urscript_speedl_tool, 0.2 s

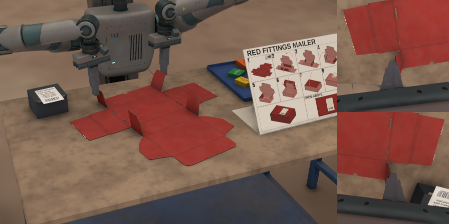R -267 846 1663, 3 100 4, -81 5 -58, 0. L -13 845 1841, -3 100 -2, -81 -4 -58, 0. Base. Camera 917, 0 49 87, 100 -1 0

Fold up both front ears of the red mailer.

speedl(in_tool([-0.003, -0.122, 0.045, 0.26, 0.00, -0.02]), a=5) # right
rq_move(255) # right
speedl(in_tool([-0.003, 0.120, 0.048, -0.27, 0.01, 0.00]), a=5) # left
rq_move(255) # left
set_base([0.000, 0.000, 0.00])
